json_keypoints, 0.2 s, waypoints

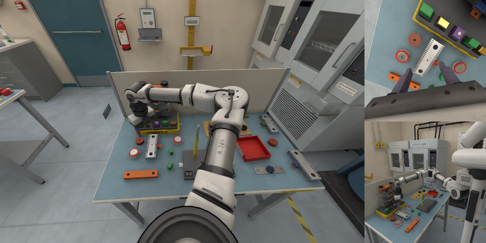R 698 237 137, 1 1 -100, 78 -63 0, 68. Base. Camera 252 8 644, 72 7 -69, 9 -100 0
{"arm": {"points": [696.6, 236.4, 256.7, 663.4, 264.7, 136.6, 731.8, 209.7, 136.9]}, "base": [0.0, 0.0, 0.000]}

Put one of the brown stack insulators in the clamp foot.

{"arm": {"points": [707.4, 284.8, 222.7, 680.1, 319.0, 102.7, 738.9, 253.8, 102.8]}, "base": [-0.1, -0.1, 0.000]}
